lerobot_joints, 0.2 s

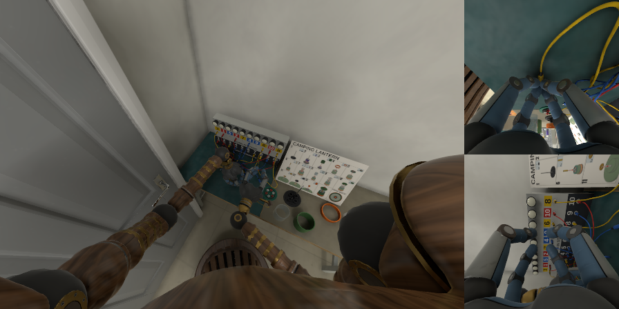R joints -27 -26 -8 109 -96 -71 -38, 496 -241 215, 81 -59 0, 42 57 -71, 35, tips 0 -27 179, 27 0 179, 0 28 179, -27 0 179. L joints 5 26 -54 72 43 -86 -130, 543 -134 25, -23 -30 -93, 96 7 -26, 0, tips 0 9 179, 15 -3 179, 2 -8 178, -10 -1 179. Torso joints 549. Base. Head -10 54. Camera 106 -14 983, 57 -11 -81, -18 -98 0
{"right_j1.pos": -26.6, "right_j2.pos": -26.1, "right_j3.pos": -8.5, "right_j4.pos": 108.9, "right_j5.pos": -96.4, "right_j6.pos": -70.9, "right_j7.pos": -37.6, "right_grip.pos": 18, "right_thumb_x.pos": 0.0, "right_thumb_y.pos": -27.2, "right_thumb_z.pos": 179.2, "right_index_x.pos": 27.3, "right_index_y.pos": -0.3, "right_index_z.pos": 179.3, "right_middle_x.pos": 0.1, "right_middle_y.pos": 27.6, "right_middle_z.pos": 179.1, "right_ring_x.pos": -26.9, "right_ring_y.pos": 0.1, "right_ring_z.pos": 178.7, "left_j1.pos": 5.5, "left_j2.pos": 26.2, "left_j3.pos": -53.5, "left_j4.pos": 72.4, "left_j5.pos": 42.7, "left_j6.pos": -86.3, "left_j7.pos": -130.0, "left_grip.pos": 0, "left_thumb_x.pos": 0.0, "left_thumb_y.pos": 8.6, "left_thumb_z.pos": 178.9, "left_index_x.pos": 15.0, "left_index_y.pos": -2.8, "left_index_z.pos": 179.3, "left_middle_x.pos": 1.9, "left_middle_y.pos": -7.7, "left_middle_z.pos": 178.2, "left_ring_x.pos": -9.7, "left_ring_y.pos": -0.7, "left_ring_z.pos": 179.3, "t1.pos": 548.8, "forward.pos": 0.0, "left.pos": 0.0, "turn_left.pos": 0.0, "pan.pos": -10.5, "tilt.pos": 54.3}

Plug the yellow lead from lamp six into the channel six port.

{"right_j1.pos": -26.6, "right_j2.pos": -26.1, "right_j3.pos": -8.5, "right_j4.pos": 108.9, "right_j5.pos": -96.4, "right_j6.pos": -70.9, "right_j7.pos": -37.6, "right_grip.pos": 18, "right_thumb_x.pos": 0.0, "right_thumb_y.pos": -27.2, "right_thumb_z.pos": 179.2, "right_index_x.pos": 27.4, "right_index_y.pos": -0.3, "right_index_z.pos": 179.2, "right_middle_x.pos": 0.2, "right_middle_y.pos": 27.7, "right_middle_z.pos": 179.0, "right_ring_x.pos": -27.1, "right_ring_y.pos": 0.1, "right_ring_z.pos": 178.7, "left_j1.pos": 5.5, "left_j2.pos": 26.2, "left_j3.pos": -53.5, "left_j4.pos": 72.3, "left_j5.pos": 42.7, "left_j6.pos": -86.2, "left_j7.pos": -130.0, "left_grip.pos": 0, "left_thumb_x.pos": 0.0, "left_thumb_y.pos": -7.5, "left_thumb_z.pos": 168.8, "left_index_x.pos": -8.1, "left_index_y.pos": 0.1, "left_index_z.pos": 164.2, "left_middle_x.pos": 0.0, "left_middle_y.pos": 13.6, "left_middle_z.pos": 164.0, "left_ring_x.pos": 13.6, "left_ring_y.pos": 0.3, "left_ring_z.pos": 164.0, "t1.pos": 548.8, "forward.pos": 0.0, "left.pos": 0.0, "turn_left.pos": 0.0, "pan.pos": -10.4, "tilt.pos": 54.2}
